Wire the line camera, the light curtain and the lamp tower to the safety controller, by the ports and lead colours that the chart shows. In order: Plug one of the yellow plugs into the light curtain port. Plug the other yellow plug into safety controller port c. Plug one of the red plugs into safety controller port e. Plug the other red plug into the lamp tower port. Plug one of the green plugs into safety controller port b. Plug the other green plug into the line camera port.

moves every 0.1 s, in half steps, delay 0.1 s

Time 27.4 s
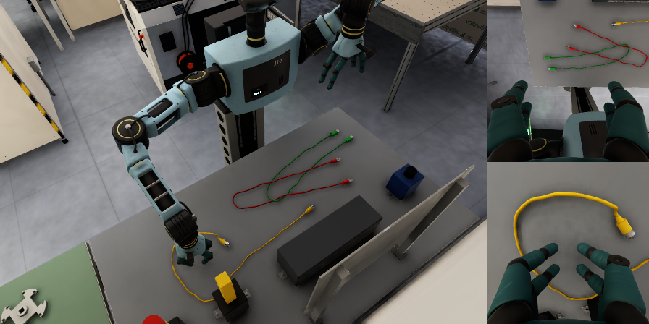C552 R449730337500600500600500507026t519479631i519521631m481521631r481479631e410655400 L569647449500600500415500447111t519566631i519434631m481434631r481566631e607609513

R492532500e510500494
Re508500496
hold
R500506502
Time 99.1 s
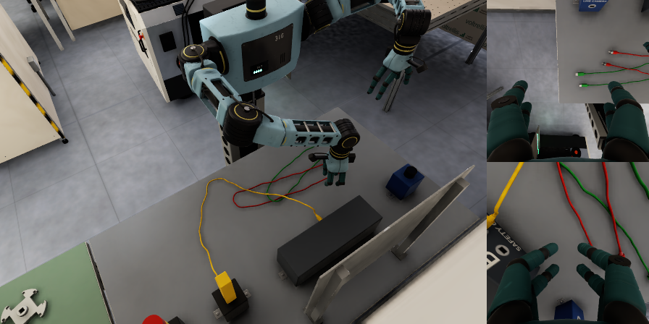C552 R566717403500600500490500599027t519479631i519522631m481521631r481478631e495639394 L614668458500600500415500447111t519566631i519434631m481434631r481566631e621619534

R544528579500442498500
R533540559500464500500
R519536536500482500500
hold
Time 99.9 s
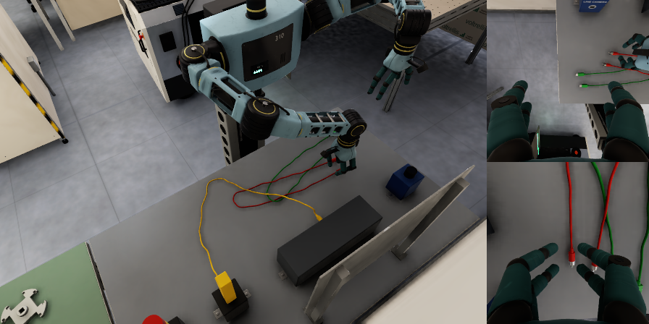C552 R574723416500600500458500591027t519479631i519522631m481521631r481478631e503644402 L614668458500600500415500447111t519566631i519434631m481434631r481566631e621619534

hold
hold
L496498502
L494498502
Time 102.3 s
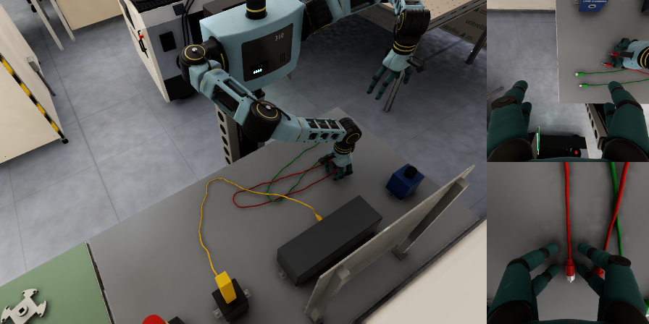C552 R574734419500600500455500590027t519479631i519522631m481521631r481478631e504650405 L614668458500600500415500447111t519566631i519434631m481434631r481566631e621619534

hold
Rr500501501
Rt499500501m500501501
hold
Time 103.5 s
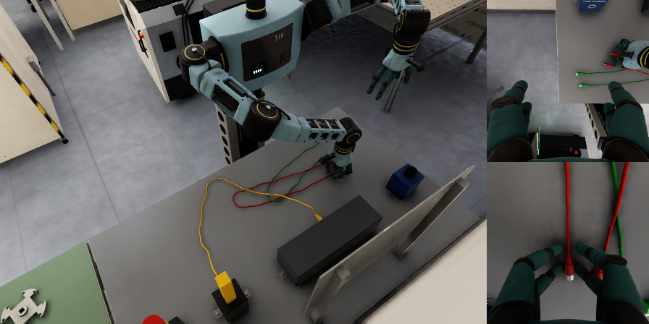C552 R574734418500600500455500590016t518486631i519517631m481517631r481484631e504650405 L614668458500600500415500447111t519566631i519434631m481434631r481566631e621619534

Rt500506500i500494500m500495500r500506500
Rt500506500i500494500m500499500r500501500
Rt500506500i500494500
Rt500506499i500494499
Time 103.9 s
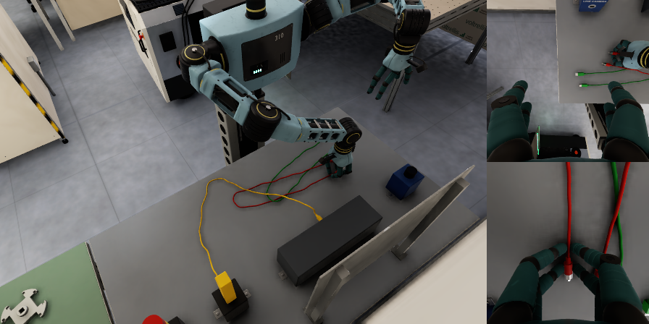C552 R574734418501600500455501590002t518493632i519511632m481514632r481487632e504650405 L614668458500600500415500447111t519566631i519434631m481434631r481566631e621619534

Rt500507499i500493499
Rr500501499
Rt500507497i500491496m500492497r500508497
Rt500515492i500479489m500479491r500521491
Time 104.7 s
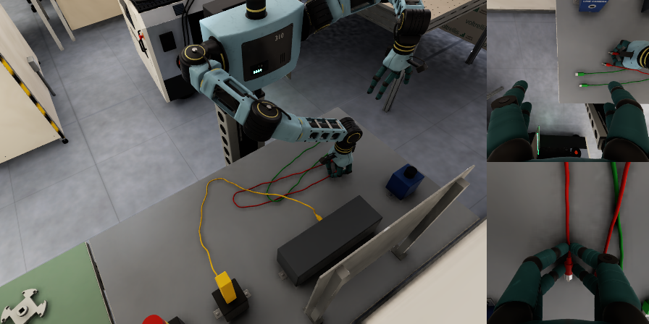C552 R574734418500600499455501589000t518494632i519509632m481513631r481490631e504650405 L614668458500600500415500447111t519566631i519434631m481434631r481566631e621619534

R494496500
R490474498502502500500
R476450487502510500500e479464468
R451430463500526500500
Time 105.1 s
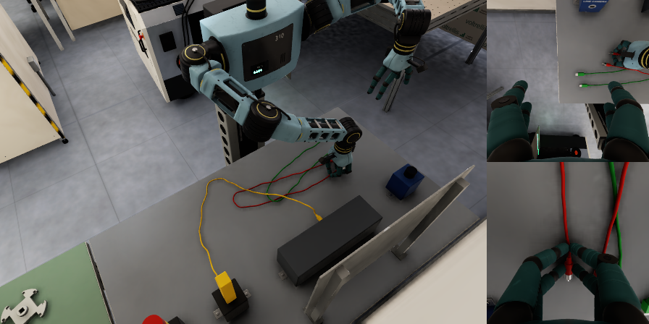C552 R573732418500600500456500590000t518494632i519509631m481513631r481490631e503648403 L614668458500600500415500447111t519566631i519434631m481434631r481566631e621619534

R425432442500544500500
R402448422500562500500
R392464415502572500500
R388476411502580500500
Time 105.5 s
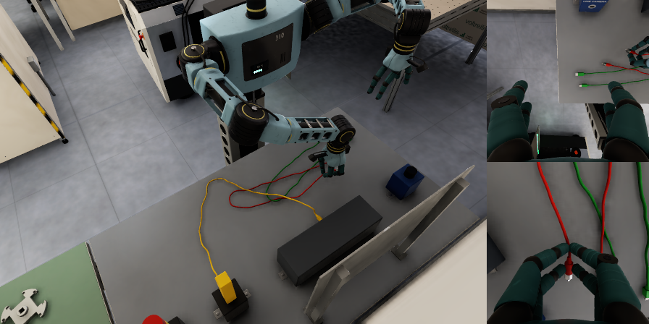C552 R563723410501600500477501597000t518495632i519509631m481513631r481490631e495642395 L614668458500600500415500447111t519566631i519434631m481434631r481566631e621619534

R390484413502584500500
R390486413500588502500
R390488415500588502500
R390486413500588502500
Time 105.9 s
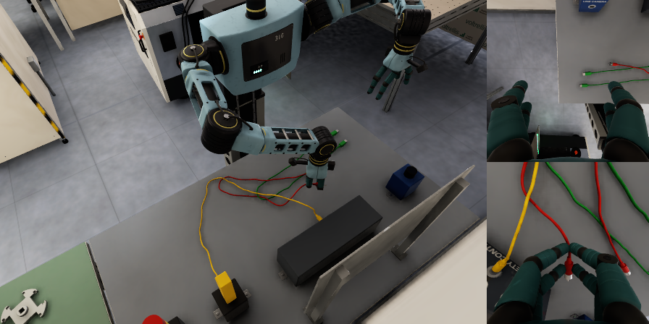C552 R545721394501600500527500596000t518495632i519509631m481513631r481490631e473637385 L614668458500600500415500447111t519566631i519434631m481434631r481566631e621619534

R390486413500586502500e394478483
R388488411500584502500
R392496407500578502500
R404514400502570502500
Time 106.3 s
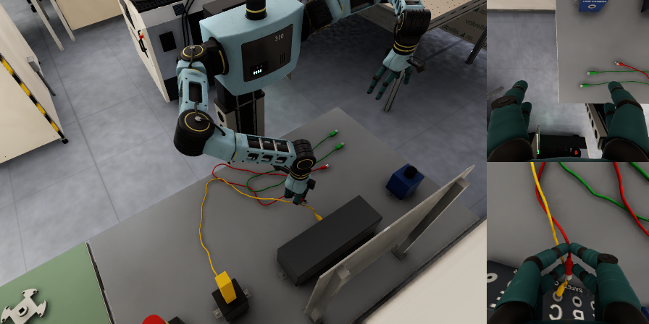C552 R530719382500600500562500578000t518495632i519509631m481513631r481490631e461635383 L614668458500600500415500447111t519566631i519434631m481434631r481566631e621620534

R432528400500556500500
R472536407500536500500
R500532428
R511520456
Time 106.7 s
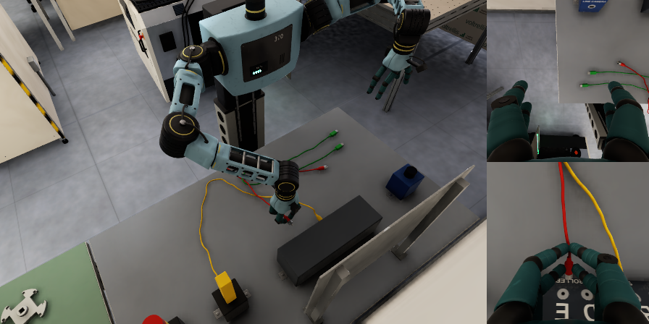C552 R521723365500600501582499557000t518495632i519509631m481513631r481490631e453637383 L614667458500600500415500447111t519566631i519434631m481434631r481566631e621620534

R510510480
hold
hold
hold
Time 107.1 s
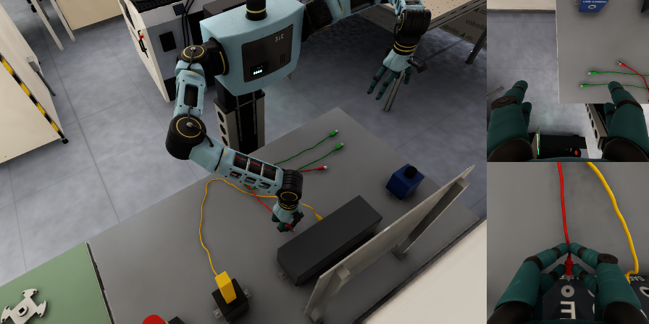C552 R522725363500600500583500556000t518495632i519509631m481513631r481490631e455638383 L614668458500600500415500447111t519566631i519434631m481434631r481566631e621620534

hold
hold
hold
hold
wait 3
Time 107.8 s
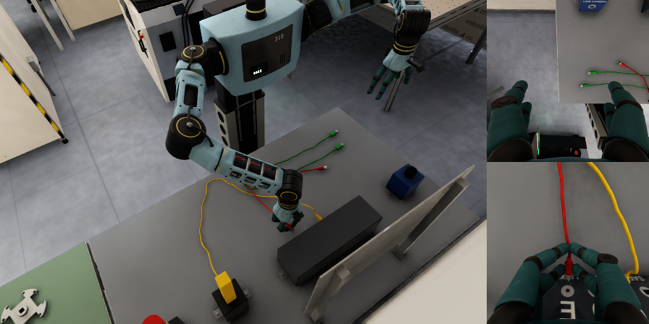C552 R522725363500600500583500556000t518495632i519509631m481513631r481490631e455638383 L614668458500600500415500447111t519566631i519434631m481434631r481566631e621620534

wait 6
R500498496500498500500
R504498490
R508498484
R510498484500498500500
R510498482
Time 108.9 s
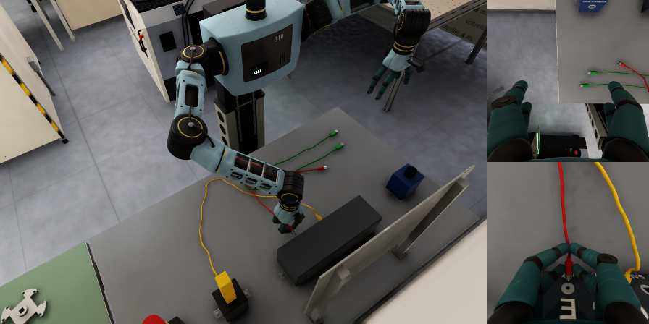C552 R523725360500600500582500557000t518495632i519508631m481513631r481490631e456639383 L614668458500600500415500447111t519566631i519434631m481434631r481566631e621620534

R510498484
R510498482
R510498482
R510498484
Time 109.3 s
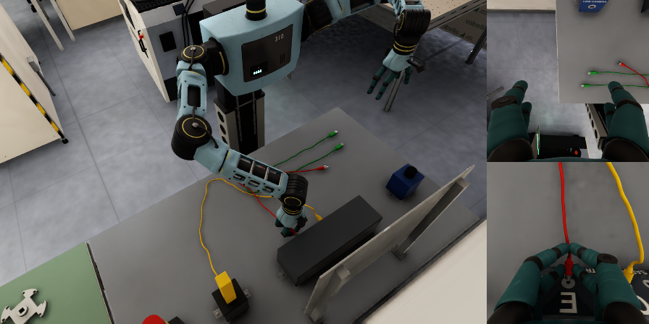C552 R525725358500600500582500558000t518495632i519508631m481513631r481490631e458639383 L614668458500600500415500447111t519566631i519434631m481434631r481566631e621620534

R510498484
R512498480
R511500478
R512500480
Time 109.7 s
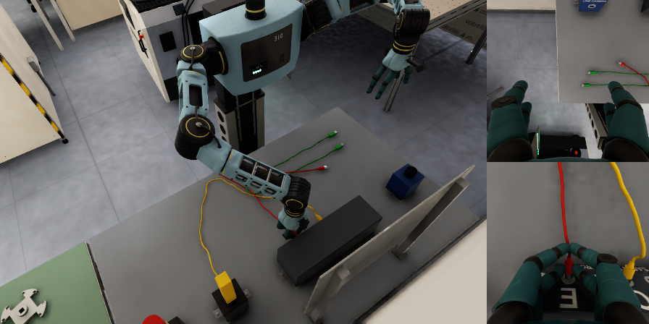C552 R526725356500600501582500558000t518495632i519508631m481513631r481490631e461640383 L613667458500600500415500447111t519566631i519434631m481434631r481566631e621620534

hold
hold
hold
hold
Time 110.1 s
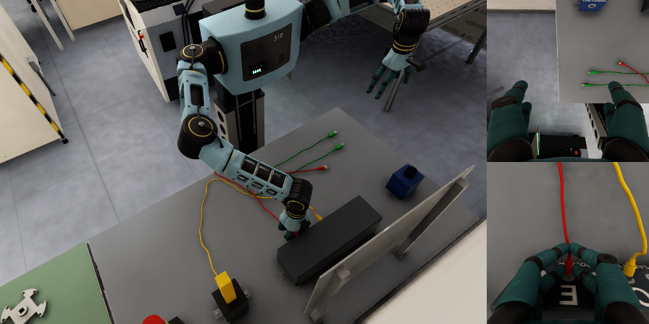C552 R527725355500600501582500558000t518495632i519508631m481513631r481490631e463641383 L613667458500600500415500447111t519566631i519434631m481434631r481566631e621619534

hold
R500500498
R496500504
R494500506
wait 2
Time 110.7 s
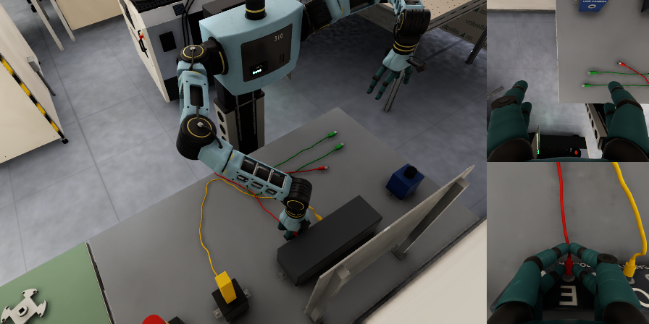C552 R527725356500600500582500558000t518495632i519508631m481513631r481490631e461640383 L614668458500600500415500447111t519566631i519434631m481434631r481566631e621620534

hold
hold
hold
hold
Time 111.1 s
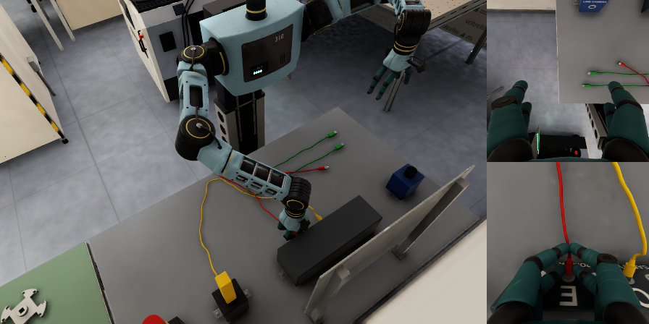C552 R527725356500600500582500557000t518495632i519508631m481513631r481490631e461640383 L614668458500600500415500447111t519566631i519434631m481434631r481566631e621620534

R498500502t500522487i500469480r500530482
R498500500t500514491i500478487m500477488r500521488
Rt500497497i500497496m500494496r500504497
R498496502t500485499i500511499m500507499r500490500
R496476514500496500500t501484500i500514500m500509500r500489500
R499456532500492500500t501485501i500515501m500509501r500488501
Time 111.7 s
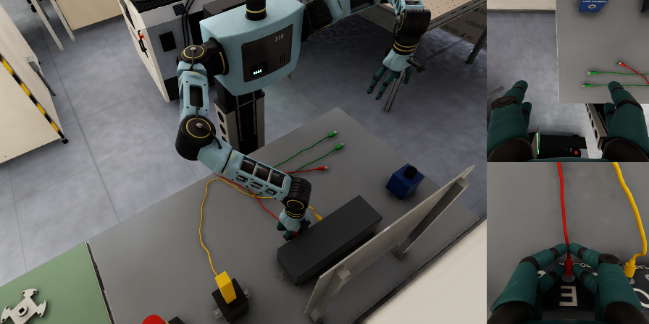C552 R527725356500600500582500558009t518487630i519512630m481515630r481486630e460640383 L614668458500600500415500447111t519566631i519434631m481434631r481566631e621620534

R514448566500478500500t500494501i500508501m500506501r500494501
R530454597500464500500t500499500i500502500m500502500r500498500e506468498
R547468621500448500500
R557484631500438500500t500501500i500499500m500499500r500501500
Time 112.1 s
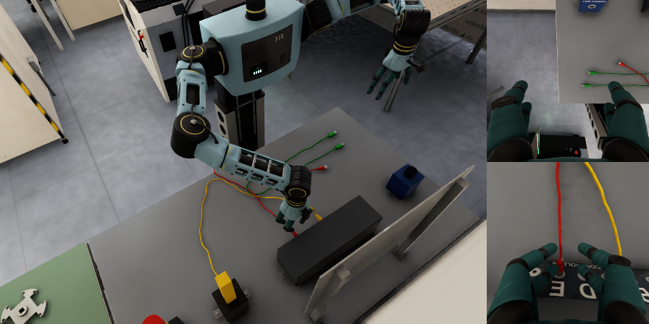C552 R529718365500600500574500567029t519478631i519522631m481522631r481478631e459635383 L614668458500600500415500447111t519566631i519434631m481434631r481566631e621620534

R559494633500432500500
R559498631502426500500
R559500629502426500500
R559500629502424500500
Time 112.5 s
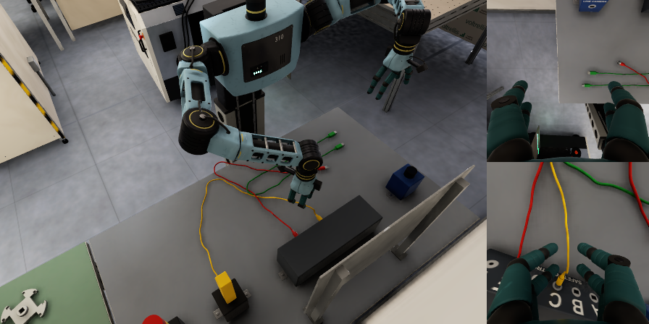C552 R538716385500600499546501589027t519478631i519522631m481521631r481479631e468634383 L614668458500600500415500447111t519566631i519434631m481434631r481566631e621620534

R561500631502426500500
R561502633502428500500
R561506635500434500500
R559514633500442500500
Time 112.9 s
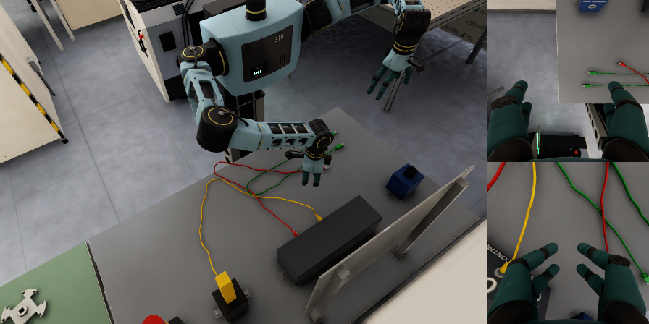C552 R548717405500600500508500600027t519478631i519522631m481521631r481479631e481636387 L614668458500600500415500447111t519566631i519434631m481434631r481566631e621620534

R549528611500458498500
R536540581502474498500
R519536548
hold
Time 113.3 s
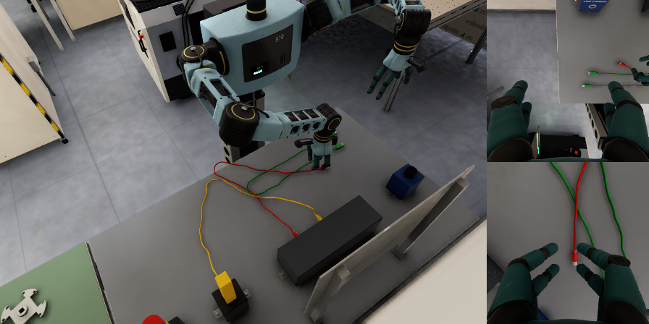C552 R556721422499600500486500599027t519478631i519522631m481521631r481479631e491640392 L614668458500600500415500447111t519566631i519434631m481434631r481566631e621620534

hold
hold
hold
hold
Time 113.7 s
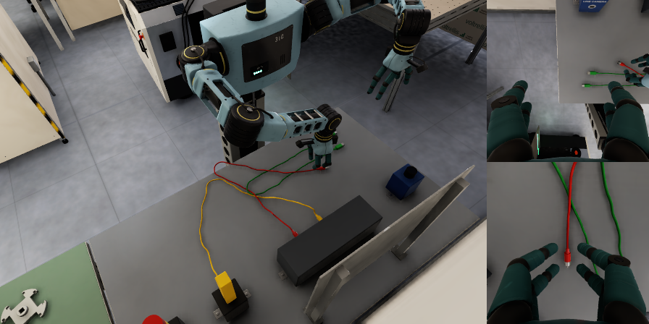C552 R557723424500600500485500599027t519478631i519522631m481521631r481479631e492640393 L614668458500600500415500447111t519566631i519434631m481434631r481566631e621620534

R502526500
R506552498500502500500e516526516
R506568500e520530520
R504564500e514534518
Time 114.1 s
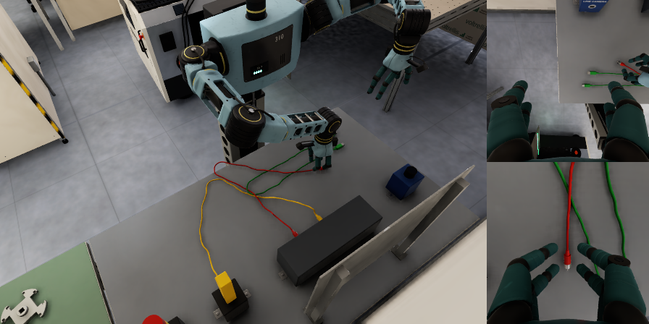C552 R558729423500600500485500599027t519478631i519522631m481521631r481479631e494643394 L614668458500600500415500447111t519566631i519434631m481434631r481566631e621619534

R500546500e508524512
hold
R496510500
hold
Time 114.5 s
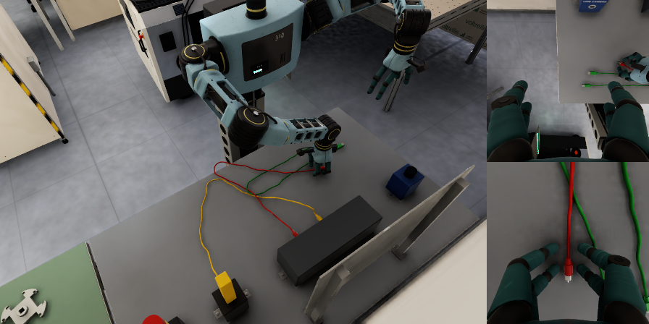C552 R558734423500600500485500599027t519478631i519522631m481521631r481479631e495646396 L614668458500600500415500447111t519566631i519434631m481434631r481566631e621619534

hold
hold
Rt500505500i500495500m500495500r500505500
R496506500
Rt500505500r500505500
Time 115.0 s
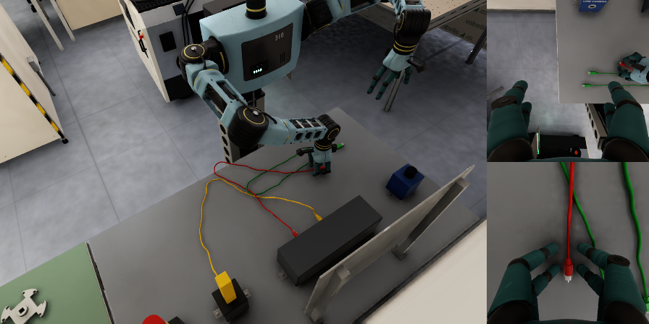C552 R558734423500600500485500599024t519480631i519520631m481520631r481480631e495646396 L614668458500600500415500447111t519566631i519434631m481434631r481566631e621619534

Rt500505500i500495500m500495500r500505500
R496506502t500505500i500495500m500495500r500505500
Rt500505500m500495500r500505500
Rt500505500i500495500m500495500r500505500
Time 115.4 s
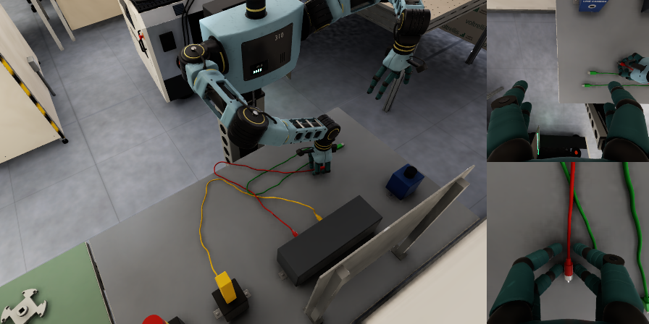C552 R558734423500600500485500599013t519485631i519514631m481515631r481485631e495646396 L614668458500600500415500447111t519566631i519434631m481434631r481566631e621619534

Rt500505500i500495500m500495500r500505500
Rt500505500i500495500m500499500r500501500
Rt500505500i500495500
Rt500505500i500495500m500500499
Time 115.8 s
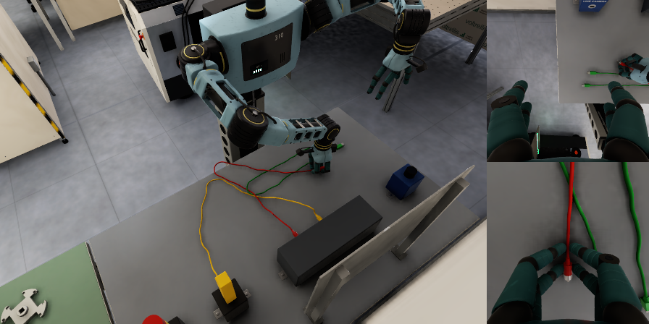C552 R558734423501600500485500599003t519491631i519509631m481514631r481486631e494646396 L614668458500600500415500447111t519566631i519434631m481434631r481566631e621619534

Rt500506500i500495500
Ri500494500
Rt500503499i500497499m500498500r500502500
R496508502t500511494i500485492m500486495r500514494
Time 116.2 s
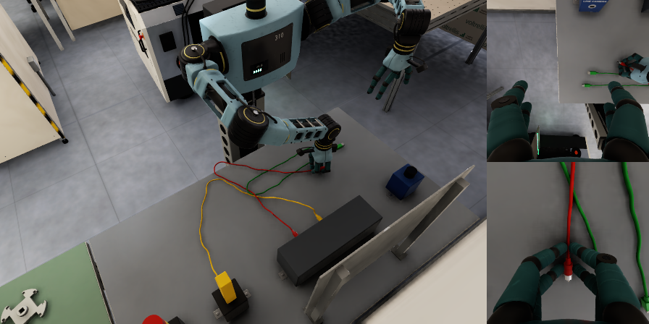C552 R558734423500600500485500599001t519492633i519509633m481514631r481486631e495646396 L614668458500600500415500447111t519566631i519434631m481434631r481566631e621619534

R496506502t500519489i500474484m500475488r500526487
R494488500500502498500t500524486i500467478m500469482r500532481
R490466498500506498500
R472442483500518498500
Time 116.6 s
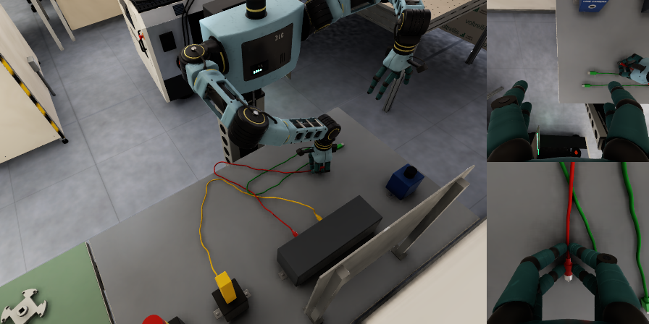C552 R558734423500600500486500599000t519492632i519508631m481512631r481489631e495646396 L614668458500600500415500447111t519566631i519434631m481434631r481566631e621619534

R449428465500534500500
R425436444500550500500
R408452430500564500500
R400468424500572500500
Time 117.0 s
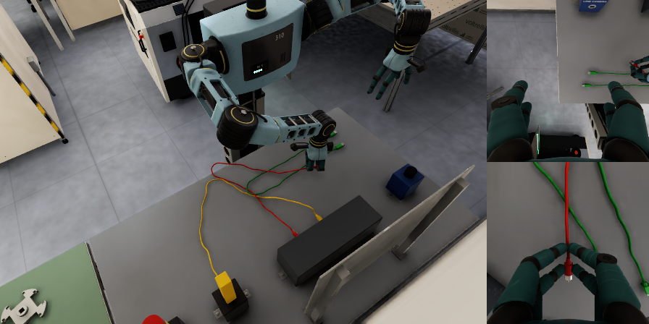C552 R549723416501600499508501600000t518492632i519508631m481512631r481489631e483638388 L614668458500600500415500447111t519566631i519434631m481434631r481566631e621619534

R396478422500578502500
R396482422500580502500
R396484424502580502500e390480481
R396486422502580500500
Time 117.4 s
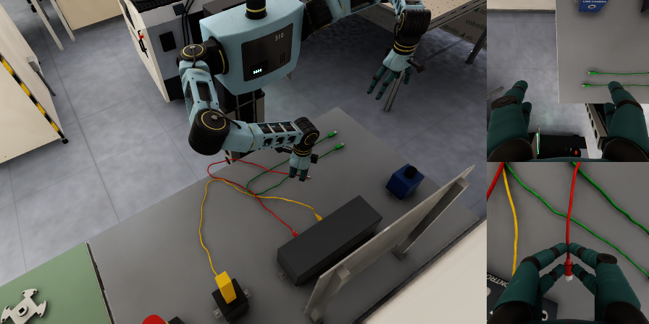C552 R534720404501600500547500588000t518492632i519508631m481512631r481489631e466635383 L614668458500600500415500447111t519566631i519434631m481434631r481566631e621619534

R394486421500578500500
R392486421500572502500
R390484419500564502500
R400486426500546502500
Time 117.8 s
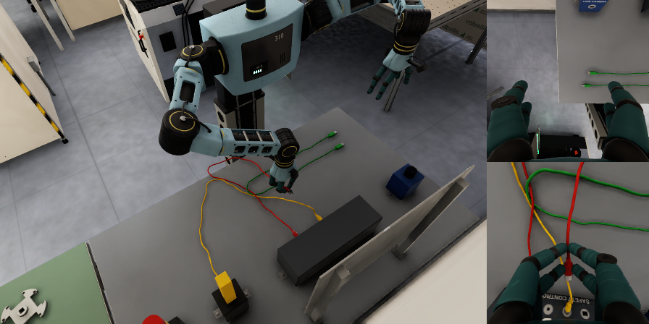C552 R518718392501600500577500564000t518492632i519508631m481512631r481489631e447633383 L614668458500600500415500447111t519566631i519434631m481434631r481566631e621619534

R414488438500528502500
R441492459
hold
R486498492
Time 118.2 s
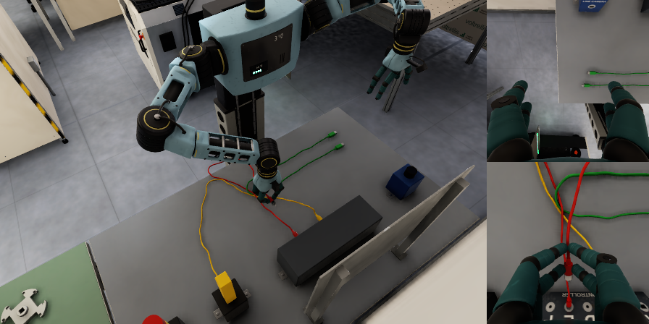C552 R507717384500600500584500554000t518493632i519508631m481512631r481489631e437633385 L614668458500600500415500447111t519566631i519434631m481434631r481566631e621619534

hold
hold
hold
hold
R498490500e502486500 L498490502e502496498
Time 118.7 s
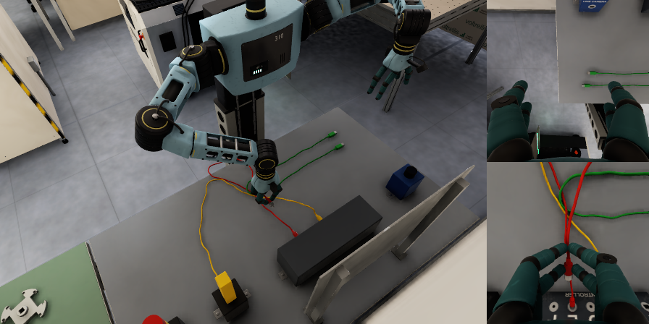C552 R507717383500600500584500554000t518493631i519508631m481512631r481489631e436633386 L614668458500600500415500447111t519566631i519434631m481434631r481566631e621619534

R498476500e502472500 L498476502e502480498
R498456500e502454500 L498456502e502460498
R498440502e500440500 L498440502e500444498
R498432502e498438500 L498432502e500440498
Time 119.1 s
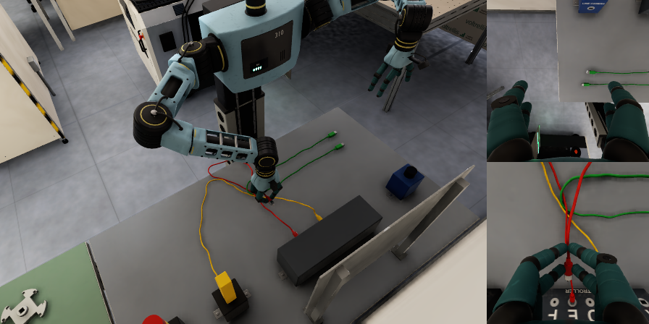C552 R507711383500600500584500554000t518493631i519508631m481512631r481489631e436627386 L614662458500600500415500447111t519566631i519434631m481434631r481566631e621615534

R498434502e498440500 L498434502e500440498
R498438502e500444500 L498438502e500442498
R500444502e500446500 L498444502e500444498
R500450502e502450500 L498450502e500448498
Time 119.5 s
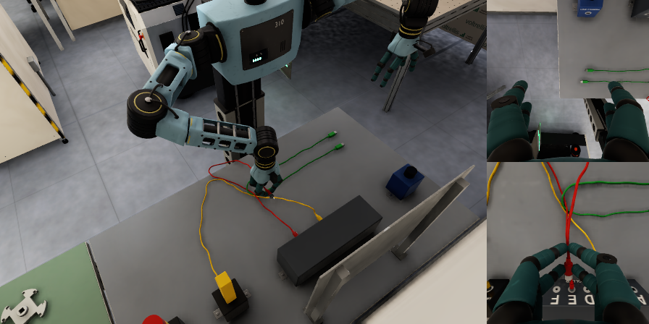C552 R506702383500600500584500554000t518493631i519508631m481512631r481489631e435618386 L614653458500600500415500447111t519566631i519434631m481434631r481566631e621606534

R498462502e504456498 L498460502e502454498
R498476502e504468498 Le502468498
hold
hold
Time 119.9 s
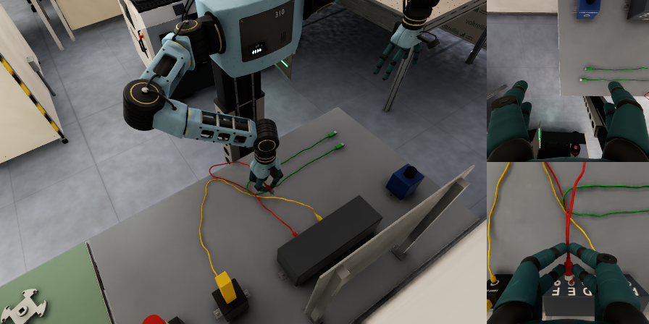C552 R507697383500600500584500554000t518493631i519508631m481512631r481489631e436612386 L614648458500600500415500447111t519566631i519434631m481434631r481566631e621601534

R498498500 L498498500
hold
hold
hold
B500499500
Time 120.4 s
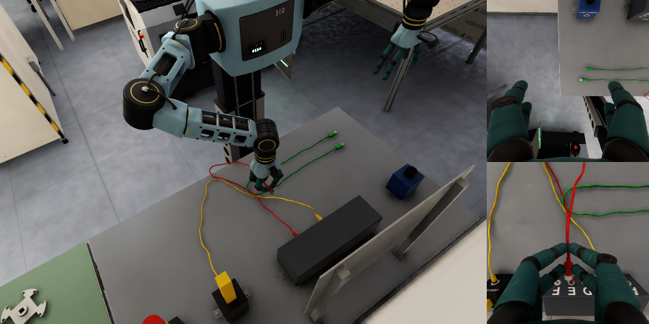C552 R507697383500600500584500554000t518493631i519508631m481512631r481489631e436612386 L614648458500600500415500447111t519566631i519434631m481434631r481566631e621600534

B500493500
B500485500
B500475500
R490500496500502498500 B500467500
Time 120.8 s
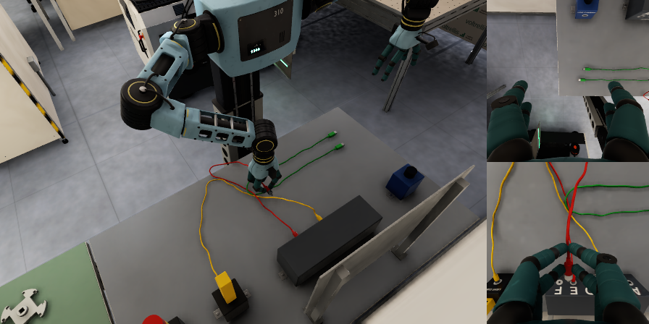C552 R504697382499600500584501554000t518493631i519508631m481512631r481489631e433612384 L612648456499600500415499447111t519566631i519434631m481434631r481566631e619600532

B500459500
B500452500
B500446500
B500441500
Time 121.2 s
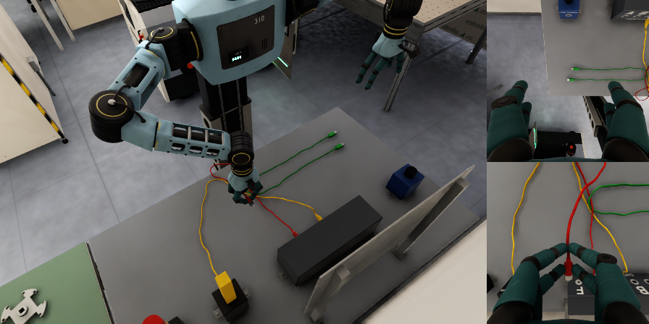C552 R488697372500600500585500553000t518493631i519508631m481512631r481489631e419612376 L596648446500600500415500447111t519566631i519434631m481434631r481566631e605600524

R498500502 B500436500
B500433500
B501431500
B501430500
